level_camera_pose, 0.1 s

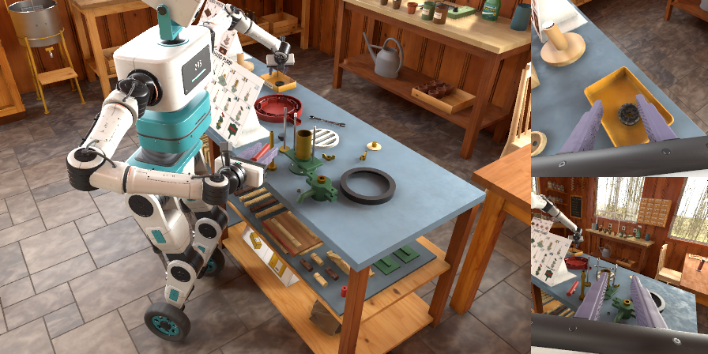R -6 699 1087, 46 14 88, 89 0 -46, 40. L 50 955 2212, -8 71 70, 99 1 11, 59. Base. Camera 1037, -1 59 81, 100 1 0
R499675522546514588589500454040 L513739803492571570599501511059 B500500500

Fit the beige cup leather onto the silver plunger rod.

L502738798476569568595502531066
